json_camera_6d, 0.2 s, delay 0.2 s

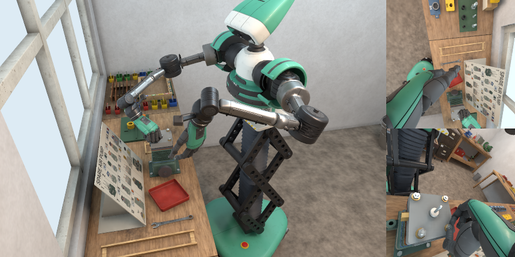R -183 60 1467, 4 82 57, 89 23 -40, 3, tips 17 32 106, 18 57 108, 7 44 73, -10 40 65, -22 39 59. L -59 30 1043, -62 0 78, -27 -94 -22, 10, tips 69 -88 87, 29 -109 120, 5 -116 127, -18 -110 121, -41 -93 104. Base. Camera 1057, -4 -83 -56
{"right": {"position": [-0.183, 0.060, 1.467], "rotation": [0.461, -0.519, 0.720, 0.887, 0.232, -0.400], "gripper": 0.003, "thumb": [0.017, 0.032, 0.106], "index": [0.018, 0.057, 0.108], "middle": [0.007, 0.044, 0.073], "ring": [-0.010, 0.040, 0.065], "little": [-0.022, 0.039, 0.059]}, "left": {"position": [-0.059, 0.030, 1.043], "rotation": [-0.732, 0.351, -0.584, -0.274, -0.936, -0.219], "gripper": 0.010, "thumb": [0.069, -0.088, 0.087], "index": [0.029, -0.109, 0.120], "middle": [0.005, -0.116, 0.127], "ring": [-0.018, -0.110, 0.121], "little": [-0.041, -0.093, 0.104]}, "base": [0.000, 0.000, 0.000]}

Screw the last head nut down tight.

{"right": {"position": [-0.186, 0.059, 1.469], "rotation": [0.960, -0.185, 0.210, 0.277, 0.532, -0.800], "gripper": 0.000, "thumb": [0.019, 0.044, 0.101], "index": [0.021, 0.047, 0.102], "middle": [0.007, 0.044, 0.069], "ring": [-0.010, 0.040, 0.061], "little": [-0.020, 0.040, 0.055]}, "left": {"position": [-0.059, 0.030, 1.043], "rotation": [-0.732, 0.351, -0.584, -0.275, -0.936, -0.219], "gripper": 0.010, "thumb": [0.068, -0.087, 0.087], "index": [0.029, -0.110, 0.120], "middle": [0.005, -0.117, 0.127], "ring": [-0.018, -0.110, 0.121], "little": [-0.041, -0.093, 0.105]}, "base": [0.000, 0.000, 0.000]}
